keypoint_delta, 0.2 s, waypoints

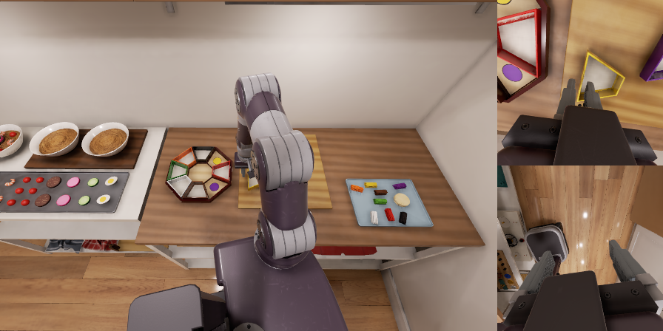R 522 592 -415, 0 100 0, 21 0 -98, 94. L -7 768 478, 0 100 1, 100 0 1, 18. Base. Head 78 56. Camera 844, 0 83 56, 100 0 0

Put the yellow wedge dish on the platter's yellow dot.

R500500500 L504524501500500500500500500 B500500499 E499500
